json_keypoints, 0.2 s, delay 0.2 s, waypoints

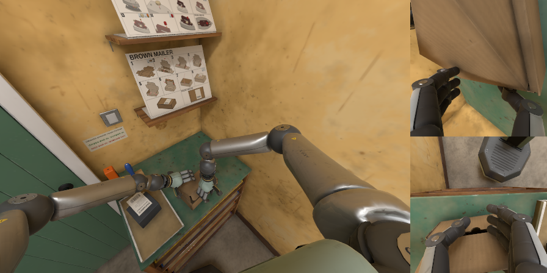R 475 -138 926, -9 0 -100, -45 89 4, 30, tips 0 -25 145, 23 23 147, 0 23 147, -23 22 147. L 591 -43 930, 31 -65 -70, 6 74 -67, 70, tips 0 45 145, 23 -43 146, 0 -43 147, -23 -43 147. Base. Head -16 41. Camera 137 -23 1657, 72 -21 -66, -28 -96 0
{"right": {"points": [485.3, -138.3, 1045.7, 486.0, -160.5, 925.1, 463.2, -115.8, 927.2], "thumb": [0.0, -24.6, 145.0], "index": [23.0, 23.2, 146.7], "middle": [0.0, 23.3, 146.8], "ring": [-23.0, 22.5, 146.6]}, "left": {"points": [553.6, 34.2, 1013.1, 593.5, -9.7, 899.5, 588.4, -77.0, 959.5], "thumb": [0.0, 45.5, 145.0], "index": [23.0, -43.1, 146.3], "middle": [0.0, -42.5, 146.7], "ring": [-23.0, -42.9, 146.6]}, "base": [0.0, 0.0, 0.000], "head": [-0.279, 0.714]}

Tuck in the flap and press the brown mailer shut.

{"right": {"points": [490.2, -134.2, 1049.9, 492.6, -154.7, 929.0, 470.4, -109.7, 931.4], "thumb": [0.0, -24.8, 145.5], "index": [23.0, 23.2, 145.7], "middle": [0.0, 23.4, 146.7], "ring": [-23.0, 25.5, 147.1]}, "left": {"points": [545.2, 17.6, 1015.8, 583.8, -23.1, 903.3, 580.0, -82.5, 948.2], "thumb": [0.0, 37.7, 144.0], "index": [23.0, -42.0, 146.7], "middle": [0.0, -43.4, 146.7], "ring": [-23.0, -43.2, 146.7]}, "base": [-0.1, -0.1, -0.001]}
